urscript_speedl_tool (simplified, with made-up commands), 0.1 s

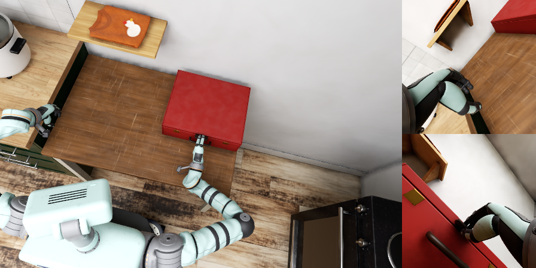R 137 1132 448, 19 38 91, 7 -93 37, 7, tips 13 33 104, 17 52 106, 3 53 107. L -450 992 447, 0 100 0, -23 0 -97, 32, tips 13 -17 104, 18 -62 105, 3 -61 105. Base. Camera 2036, 11 92 38, 99 -12 0

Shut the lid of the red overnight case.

right: speedl(in_tool([0.000, 0.000, 0.000, 0.00, 0.00, 0.00]), a=5)
right: rq_move(237)
right: set_thumb([0.000, 0.000, 0.000])
right: set_index([0.000, 0.000, 0.000])
right: set_middle([0.000, 0.000, 0.000])
left: speedl(in_tool([0.000, 0.000, 0.000, 0.00, 0.00, 0.00]), a=5)
left: rq_move(154)
left: set_thumb([0.000, 0.000, 0.000])
left: set_index([0.000, 0.000, 0.000])
left: set_middle([0.000, 0.000, 0.000])
set_base([0.000, 0.000, 0.00])
